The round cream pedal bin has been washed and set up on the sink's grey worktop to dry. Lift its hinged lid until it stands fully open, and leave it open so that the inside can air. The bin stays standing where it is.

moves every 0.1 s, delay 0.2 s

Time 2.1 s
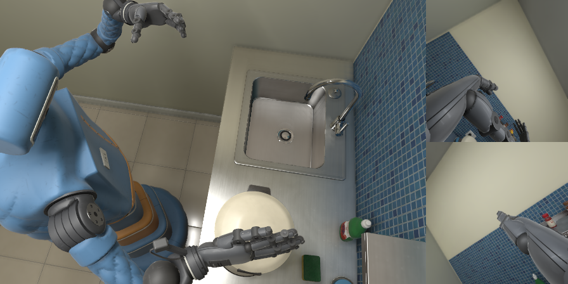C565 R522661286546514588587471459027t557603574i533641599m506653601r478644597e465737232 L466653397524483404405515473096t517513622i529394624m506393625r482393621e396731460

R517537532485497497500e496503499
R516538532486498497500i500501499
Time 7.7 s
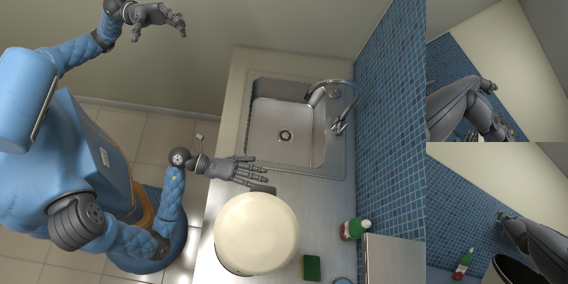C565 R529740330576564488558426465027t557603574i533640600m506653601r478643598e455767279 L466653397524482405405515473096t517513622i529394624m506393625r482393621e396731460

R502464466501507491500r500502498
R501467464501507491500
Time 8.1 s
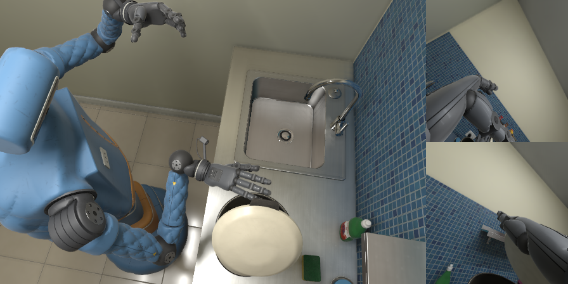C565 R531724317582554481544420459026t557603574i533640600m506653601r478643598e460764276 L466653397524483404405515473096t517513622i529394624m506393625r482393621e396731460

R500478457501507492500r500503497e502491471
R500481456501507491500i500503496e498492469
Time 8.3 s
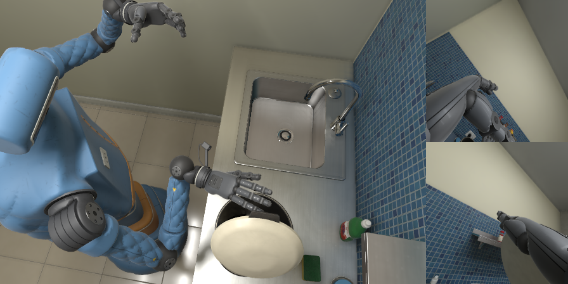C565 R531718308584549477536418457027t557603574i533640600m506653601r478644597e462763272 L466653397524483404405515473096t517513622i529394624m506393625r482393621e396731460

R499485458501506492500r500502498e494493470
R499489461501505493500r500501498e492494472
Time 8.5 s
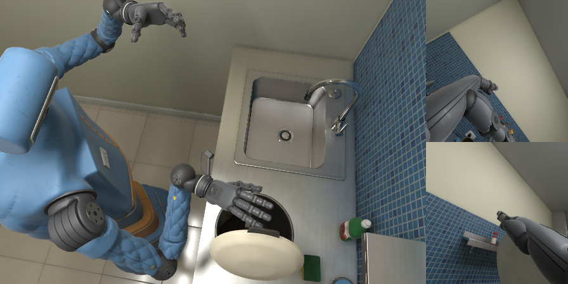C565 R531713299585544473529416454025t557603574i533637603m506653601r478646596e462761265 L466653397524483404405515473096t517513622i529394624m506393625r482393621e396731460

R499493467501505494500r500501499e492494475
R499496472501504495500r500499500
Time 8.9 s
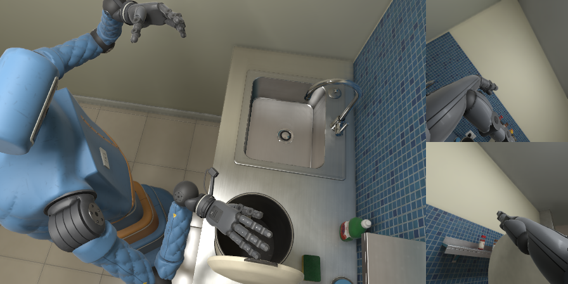C565 R532709283587536467517415451026t557603574i533640600m506653601r478646596e459758252 L466653397524483404405515473096t517513622i529394624m506393625r482393621e396731460

R499498489r500501498
R498499493500501499500
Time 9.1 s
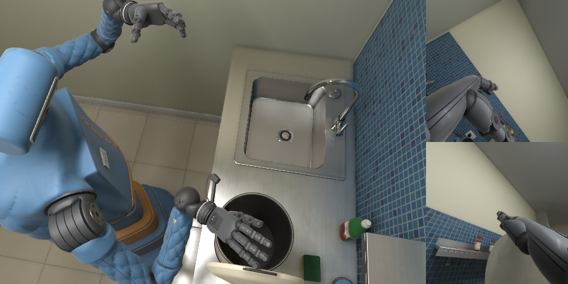C565 R532708278587534465513414451026t557603574i533640600m506653601r478644598e457757248 L466653397524483404405515473096t517513622i529394624m506393625r482393621e396731460

R498499496
Rr500499501
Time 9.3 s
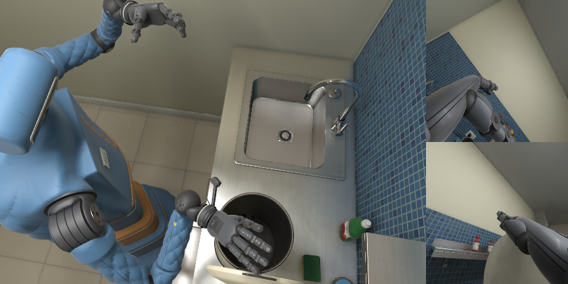C565 R532708276588533465513414450026t557603574i533640600m506653601r478645596e456756246 L466653397524483404405515473096t517513622i529394624m506393625r482393621e396731460

hold
hold
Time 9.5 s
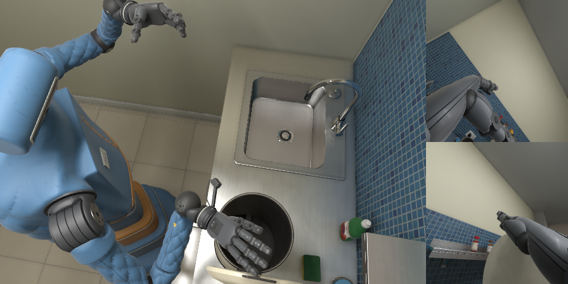C565 R532708275588533464512414450026t557603574i533640600m506653601r478645596e455756246 L466653397524483404405515473096t517513622i529394624m506393625r482393621e396731460

hold
hold
R498499501i500499500
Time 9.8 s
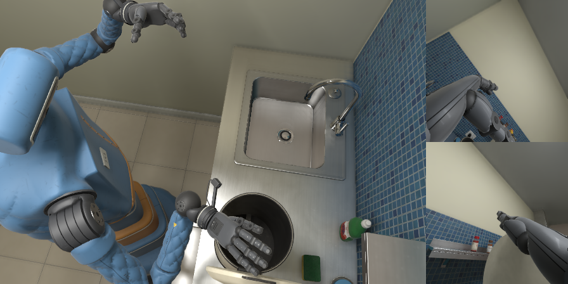C565 R532708275587533464512414450026t557603574i533640600m506653601r478644597e455756246 L466653397524483404405515473096t517513622i529394624m506393625r482393621e396731460

Ri500503496
hold
hold
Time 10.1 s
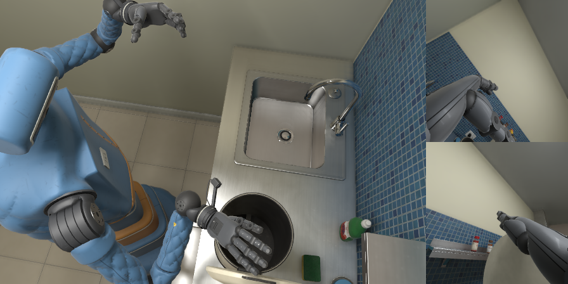C565 R532709276587533464512414450026t557603574i533638602m506653601r478644597e455756246 L466653397524483404405515473096t517513622i529394624m506393625r482393621e396731460

R500496507
R503494516500500499500
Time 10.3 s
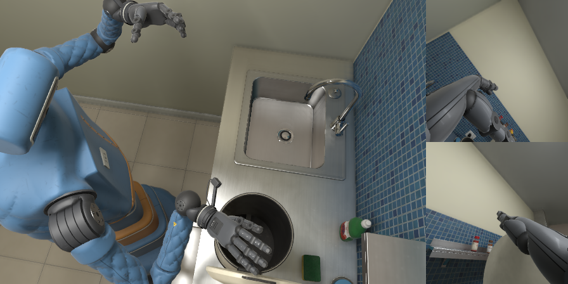C565 R532708276587533464512414450026t557603574i533639601m506653601r478644597e455756246 L466653397524483404405515473096t517513622i529394624m506393625r482393621e396731460

R507493528
R510492538i500499500e525502538
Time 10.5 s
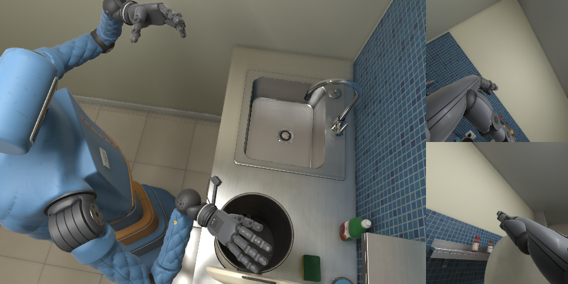C565 R532708277587533464512414450027t557603574i533640600m506653601r478644597e456757247 L466653397524483404405515473096t517513622i529394624m506393625r482393621e396731460

R512491545i500503496e527499545
R513490547e524497548
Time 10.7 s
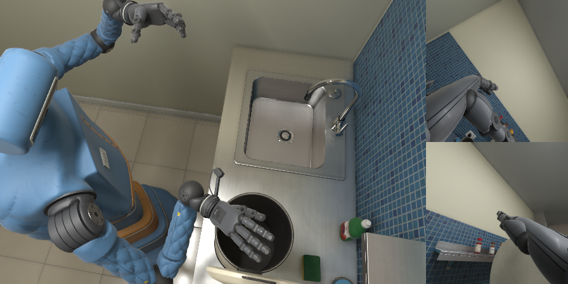C565 R534707285588532464511414450027t557603574i533640600m506653601r478644597e460758254 L466653397524483404405515473096t517513622i529394624m506393625r482393621e396731460

R512490546e520495547
R511491542e517493542
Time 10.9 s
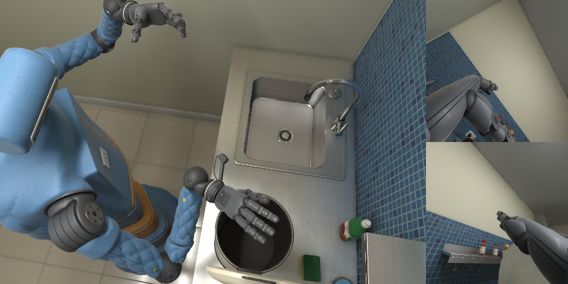C565 R538705295587532464511414450026t557603574i533639602m506653601r478644597e466758263 L466653397524483405405515473096t517513622i529394624m506393625r482393621e396731460

R508493533
R506494522i500499500
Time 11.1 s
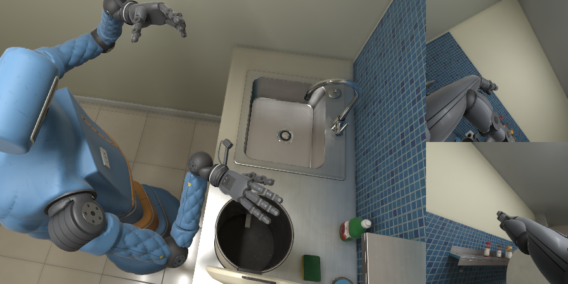C565 R540703305587532464511414450027t557603574i533640600m506653601r478644597e470757274 L466653397524482404405515473096t517513622i529394624m506393625r482393621e396731460

R502496511i500503496
R500498502
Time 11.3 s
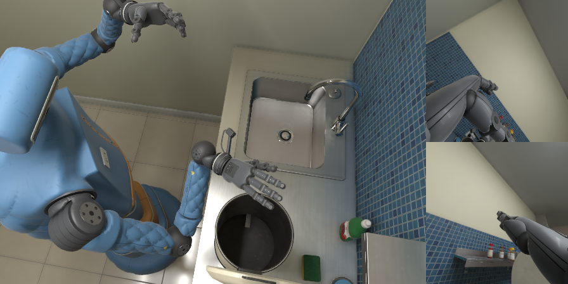C565 R542702312587532464511414450027t557603574i533640600m506653601r478644597e473755281 L466653397524482405405515473096t517513622i529394624m506393625r482393621e396731460

hold
hold
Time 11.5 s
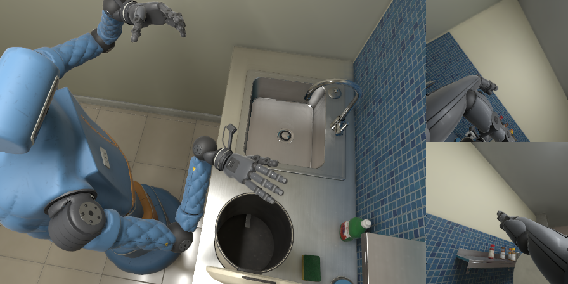C565 R543701314588532464511414450026t557603574i533639601m506653601r478644597e474754284 L466653397524482405405515473096t517513622i529394624m506393625r482393621e396731460

Ri500499500
Ri500503496
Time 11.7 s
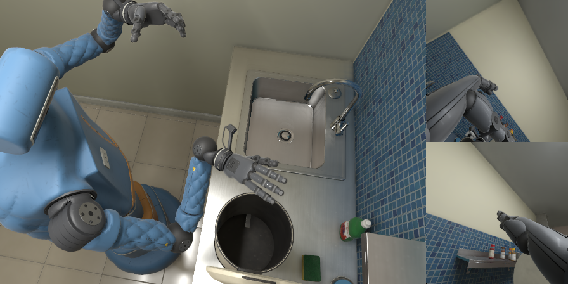C565 R543701314588532464511414450027t557603574i533640600m506653601r478644597e474754284 L466653397524483404405515473096t517513622i529394624m506393625r482393621e396731460

hold
R499499498
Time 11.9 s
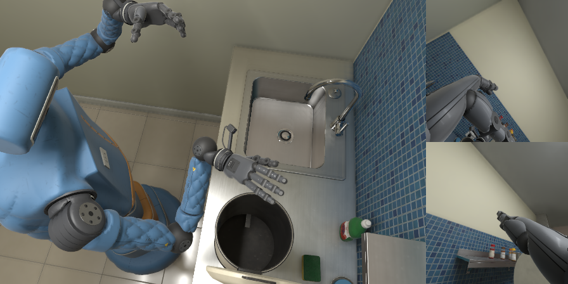C565 R543701314588532464511414450026t557603574i533639602m506653601r478644597e474754284 L466653397524483404405515473096t517513622i529394624m506393625r482393621e396731460

hold
hold
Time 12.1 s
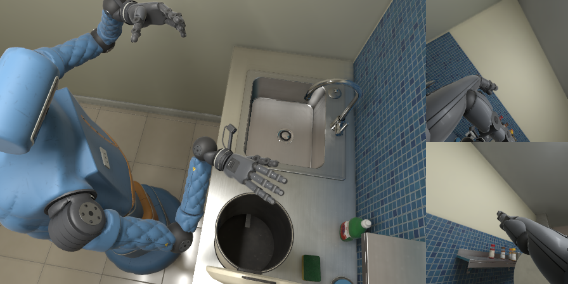C565 R543701314588532464511414450027t557603574i533640600m506653601r478644597e474754284 L466653397524483405405515473096t517513622i529394624m506393625r482393621e396731460

Ri500499500
hold
Ri500503496
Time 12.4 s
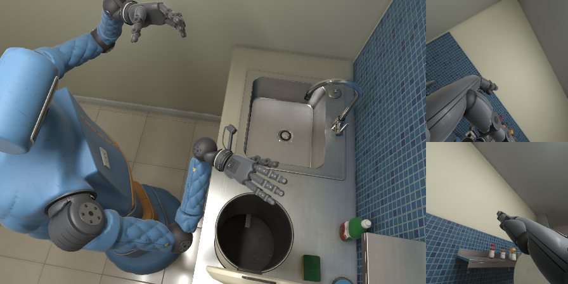C565 R543701313588532464511414450027t557603574i533640600m506653601r478644597e474755284 L466653397524483404405515473096t517513622i529394624m506393625r482393621e396731460

hold
hold
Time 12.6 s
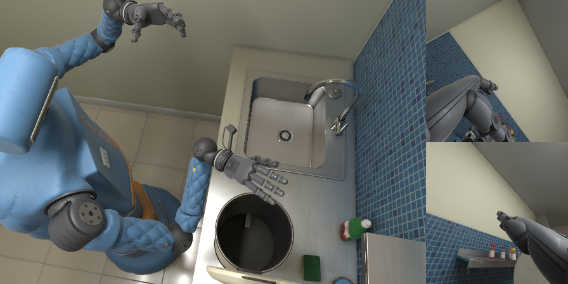C565 R543701313588532464511414450025t557603574i533638603m506653601r478644597e474755284 L466653397524483404405515473096t517513622i529394624m506393625r482393621e396731460

hold
hold
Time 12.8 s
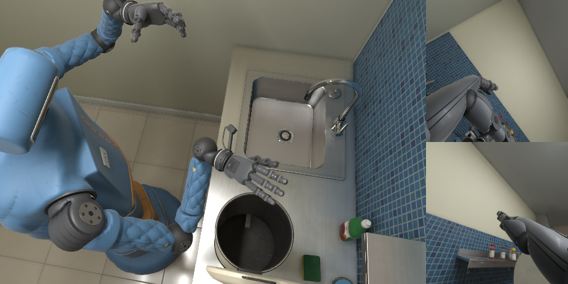C565 R543701313588532464511414450026t557603574i533638602m506653601r478644597e474755284 L466653397524483404405515473096t517513622i529394624m506393625r482393621e396731460

Ri500499500
Ri500503496
hold
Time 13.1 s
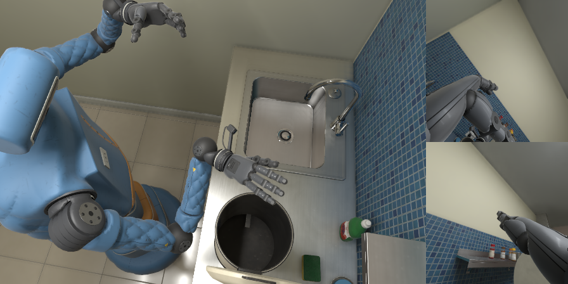C565 R543701313588532464511414450026t557603574i533640600m506653601r478644597e474755284 L466653397524483404405515473096t517513622i529394624m506393625r482393621e396731460

hold
hold
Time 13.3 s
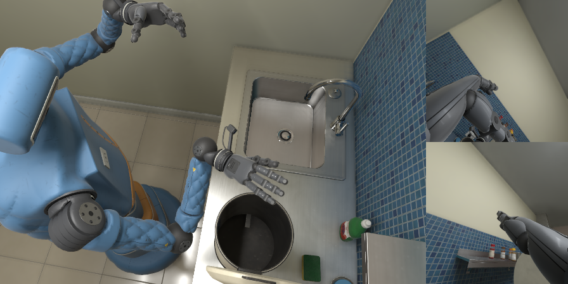C565 R543701313588532464511414450026t557603574i533639602m506653601r478644597e474755284 L466653397524483404405515473096t517513622i529394624m506393625r482393621e396731460

hold
Ri500499500
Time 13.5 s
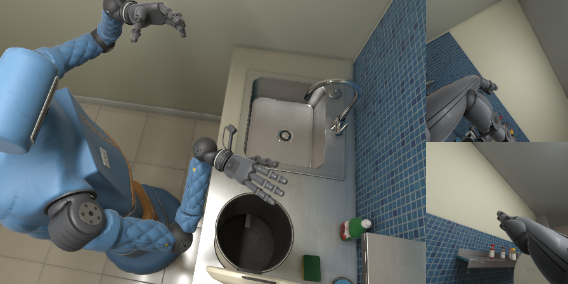C565 R543701313588532464511414450027t557603574i533640600m506653601r478644597e474755284 L466653397524483404405515473096t517513622i529394624m506393625r482393621e396731460

Ri500503496
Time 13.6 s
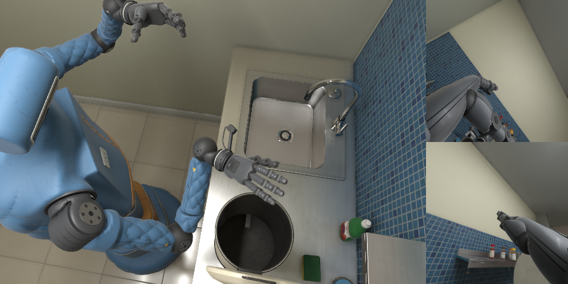C565 R543701313588532464511414450027t557603574i533640600m506653601r478644597e474755284 L466653397524483404405515473096t517513622i529394624m506393625r482393621e396731460

hold
hold
hold
hold
Ri500499500
Ri500503496
hold
hold
hold
Ri500499500
hold
Ri500503496
done
